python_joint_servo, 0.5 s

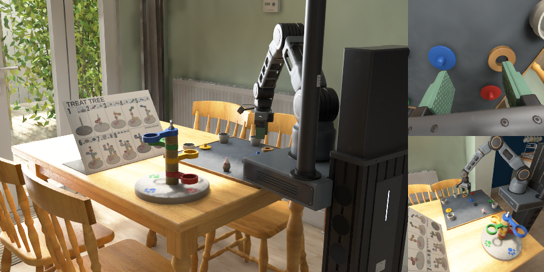R joints 23 43 96 1 41 118, 508 -191 97, 0 1 -100, 62 -79 0, 68. Torso joints 508. Base. Camera -903 1136 592, 78 -57 -25, -59 -81 0
arm.servo_j([0.407, 0.750, 1.680, 0.014, 0.712, 2.058])
arm.gripper.move(0.068)
torso.move(0.508)
base.move(0.000, 0.000, 0.000)

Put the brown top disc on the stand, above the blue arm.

arm.servo_j([0.486, 0.884, 1.517, 0.009, 0.735, 2.002])
